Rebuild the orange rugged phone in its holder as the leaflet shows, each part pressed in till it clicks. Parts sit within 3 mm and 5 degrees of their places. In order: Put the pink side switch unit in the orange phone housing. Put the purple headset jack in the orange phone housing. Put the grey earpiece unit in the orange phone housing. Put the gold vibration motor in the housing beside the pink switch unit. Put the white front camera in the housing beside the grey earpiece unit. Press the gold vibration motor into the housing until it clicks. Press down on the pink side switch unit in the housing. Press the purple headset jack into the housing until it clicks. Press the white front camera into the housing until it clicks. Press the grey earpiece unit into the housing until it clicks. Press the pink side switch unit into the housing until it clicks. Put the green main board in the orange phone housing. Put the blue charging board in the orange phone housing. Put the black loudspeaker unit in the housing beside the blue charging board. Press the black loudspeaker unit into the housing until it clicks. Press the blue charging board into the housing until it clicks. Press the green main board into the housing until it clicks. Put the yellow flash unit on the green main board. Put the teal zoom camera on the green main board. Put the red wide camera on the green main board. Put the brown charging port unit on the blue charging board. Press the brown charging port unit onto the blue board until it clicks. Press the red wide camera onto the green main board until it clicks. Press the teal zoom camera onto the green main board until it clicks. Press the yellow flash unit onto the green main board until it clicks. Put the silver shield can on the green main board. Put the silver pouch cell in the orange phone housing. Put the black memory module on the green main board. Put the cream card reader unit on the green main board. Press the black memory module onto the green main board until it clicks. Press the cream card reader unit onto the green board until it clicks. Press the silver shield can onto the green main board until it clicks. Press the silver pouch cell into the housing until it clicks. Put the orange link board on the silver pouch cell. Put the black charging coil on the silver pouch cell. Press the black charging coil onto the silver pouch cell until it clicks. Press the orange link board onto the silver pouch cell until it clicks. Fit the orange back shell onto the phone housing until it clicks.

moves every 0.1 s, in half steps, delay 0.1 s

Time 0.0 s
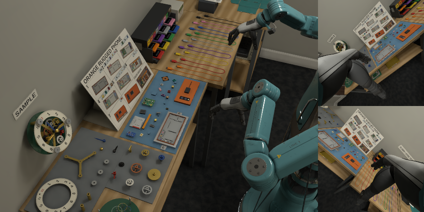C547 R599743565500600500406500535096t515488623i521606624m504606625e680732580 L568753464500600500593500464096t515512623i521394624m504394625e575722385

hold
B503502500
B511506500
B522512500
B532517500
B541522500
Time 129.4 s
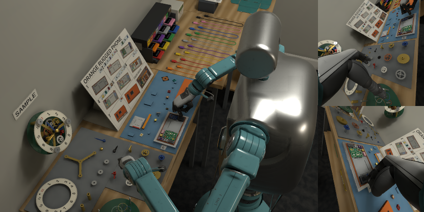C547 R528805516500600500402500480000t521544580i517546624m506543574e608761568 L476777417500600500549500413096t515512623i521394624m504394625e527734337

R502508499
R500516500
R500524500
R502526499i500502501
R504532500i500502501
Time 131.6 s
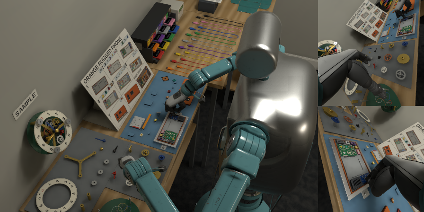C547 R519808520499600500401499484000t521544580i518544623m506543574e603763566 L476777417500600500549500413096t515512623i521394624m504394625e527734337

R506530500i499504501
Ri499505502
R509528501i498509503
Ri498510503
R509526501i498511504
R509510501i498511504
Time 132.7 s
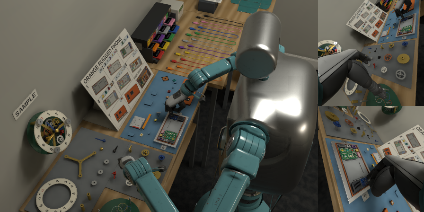C547 R519806516500600500402500481000t521544580i516553626m506543574e601764566 L476777417500600500549500413096t515512623i521394624m504394625e527734337

R483500416502482499500i501496499e447524461
R482500414500482500500e447520459
R486500424500482500500
R489500437500486500500
R494506464
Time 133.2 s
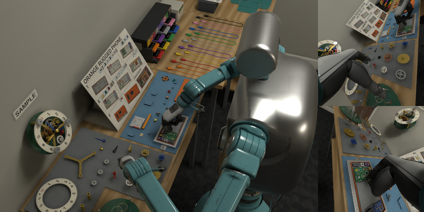C547 R515806495500600500406500466000t521544580i517548625m506543574e589770556 L475777417500600500549500413096t515512623i521394624m504394625e527734337

R499516487
R500522500
R501524502
R501528502
R503534503
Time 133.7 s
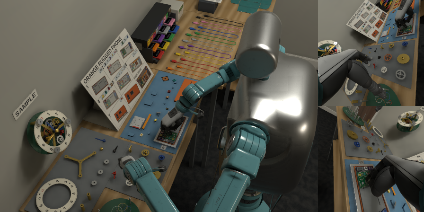C547 R514808491499600500407499464000t521544580i518545624m506543574e587772552 L476777416500600500549500413096t515512623i521394624m504394625e527733337

hold
hold
R510512504i498506502
R510494504i498507502
R505484502i499506502
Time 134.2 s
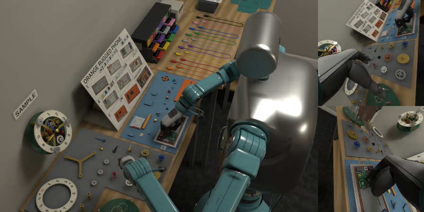C547 R514808491500600500407500464000t521544580i517546624m506543574e587772552 L476777416500600500549500413096t515512623i521394624m504394625e527734337

R501476502500498500500
R500476500i500502501
R500480500500500500500i500499500
hold
hold
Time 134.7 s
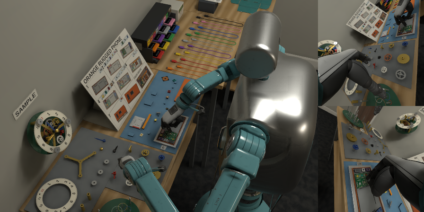C547 R515803492500600500407500464000t521544580i517548625m506543574e585771553 L476777417500600500549500413096t515512623i521394624m504394625e527734337

hold
Rt500501502i499504501
Rt499498518i498518504
Rt497481538i497538504
Rt496458540i499547500
Rt496449523i500541495
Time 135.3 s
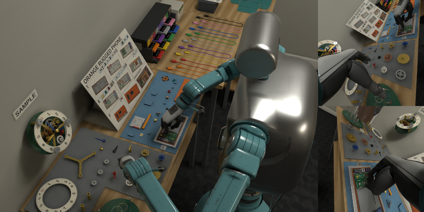C547 R514803492500600500407500464021t518526618i515582629m506543575e585771553 L476777417500600500549500413096t515512623i521394624m504394625e527734337

hold
Rt499482498
Rt499493498i500507498
Rt500497499
R497500503500504500500t500508501i500495501
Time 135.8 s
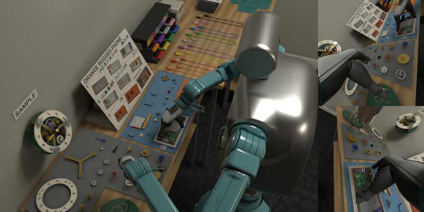C547 R514803492500600500407500464070t515489623i515604624m506543575e585771553 L476777417500600500549500413096t515512623i521394624m504394625e527734337

R493500509500512500500t500514501i500488501
R486502519500522500500t500514499i500488501
R479502528500530500500t500511494i500490494
R473502539500536500500t500511487i500489487
R468502548500538500500t501511484i501489483
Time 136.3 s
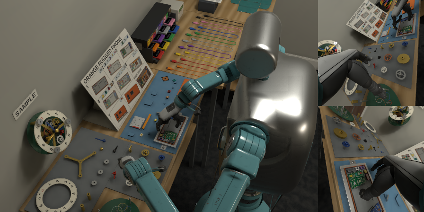C547 R510803498500600500401500485040t516509618i515584619m506543575e586772551 L476777417500600500549500413096t515512623i521394624m504394625e527734337

R463500552500538500500t501509488i501490488
R459500553500538500500t501511494i501490495
R462500550502538499500t500510498i501490499e482498494
R470500543503538501500t501511500i502488500
R477504533501536502500t501507500i501495500
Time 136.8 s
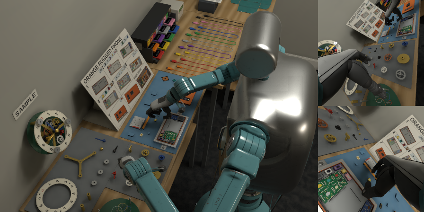C547 R501803510501600500401501517017t517524607i517569608m506543574e583772549 L476777417500600500549500413096t515512623i521394624m504394625e527734337

R484512524500530500500t501505500i501495500
R489514515500522500500t500504500i500497500
R493510509502512499500t499495499i500497499m500500499
R497506503500506500500t500497500i500499500m501500500
R498502501501502502500t500501500m500501500
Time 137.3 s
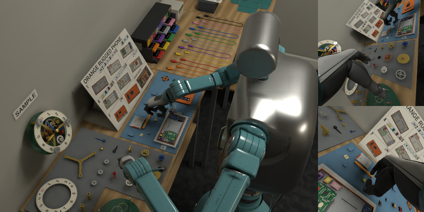C547 R498806515500600500407501538010t517527606i518562608m506543574e581774545 L476777417500600500549500413096t515512623i521394624m504394625e527734337

Rt500502499i500498499m500500499
Rt500501500i500499500m499500500
Rt500501500i500499500
Rt500503499i500498499m500500499
Rt500501500i499500500m500500501
Rt500501500i500501500
Rm500500501
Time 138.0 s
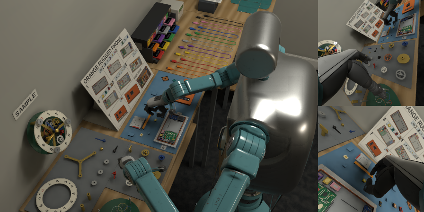C547 R498806515500600500407500538006t517532606i518561608m506543574e581774545 L476777417500600500549500413096t515512623i521394624m504394625e527734337

R500506500
R501516502499500498500
R500524500
R500526500
R500524500
R500520500
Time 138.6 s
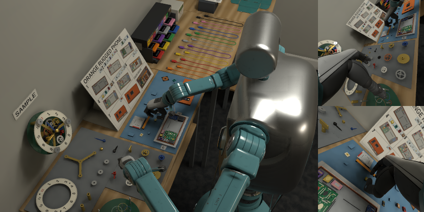C547 R498810515501600500407501538005t517532606i518562608m506543574e582774545 L476777417500600500549500413096t515512623i521394624m504394625e527734337

R500516500
R500510500
R500504500
R500502500
hold
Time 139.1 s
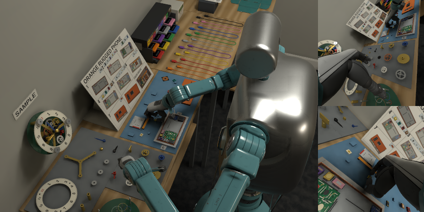C547 R498814515501600500407501538005t517532606i518562608m506543574e583775544 L476777417500600500549500413096t515512623i521394624m504394625e527734337

hold
Rt500502500i500498500
Rt500505500i500495500
hold
Ri500495500
Ri500495500
